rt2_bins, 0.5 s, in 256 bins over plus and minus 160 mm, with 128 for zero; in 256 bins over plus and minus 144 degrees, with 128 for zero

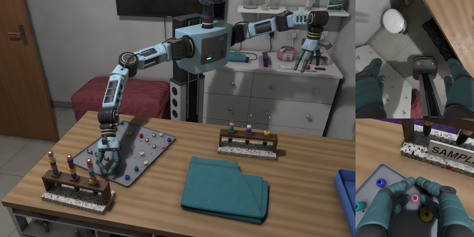R 364 -806 881, 54 -37 -76, -56 -83 0, 0, tips 19 -6 132, 19 10 131, -19 17 132, -19 -16 131. L 562 184 1140, 0 0 -100, 0 -100 0, 112, tips 19 66 131, 19 -66 131, -19 -66 131, -19 66 131. Base. Camera 1226 -1138 1657, -67 53 -52, 62 78 0

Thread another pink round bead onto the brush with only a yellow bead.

0 128 127 145 128 128 128 255 128 130 127 128 125 126 128 124 127 128 132 126 128 128 128 128 128 128 0 128 128 128 128 128 128 128 128 128 128 128 128 128 128 128
